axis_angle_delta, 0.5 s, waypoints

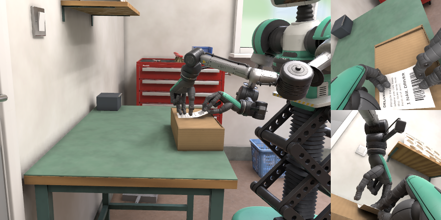R 469 15 884, 89 -9 -45, 42 -24 88, 0, tips 15 38 124, 23 48 125, 6 51 124, -10 43 56, -22 42 51. L 552 19 881, -2 17 -99, -15 97 17, 47, tips 15 -16 124, 24 -78 125, 6 -78 125, -10 -40 66, -21 -39 60. Base. Camera 959 1110 1152, -28 -93 -22, -96 28 2

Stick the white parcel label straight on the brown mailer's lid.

right position: -0.1 0.0 0.1; rotation: -0.31 0.72 0.62 0.1; gripper: 0.0; thumb: 0.1 0.9 -0.3; index: 0.0 0.1 -0.1; middle: 0.0 -0.3 -0.2; ring: 0.0 0.0 0.0; little: 0.0 0.0 0.0
left position: 0.0 0.1 -1.0; rotation: -0.45 -0.88 -0.14 0.1; gripper: 4.8; thumb: 0.0 0.0 0.0; index: 0.0 0.0 0.0; middle: 0.0 0.0 0.0; little: 0.0 0.0 0.0
base: 0.0 0.0 0.0
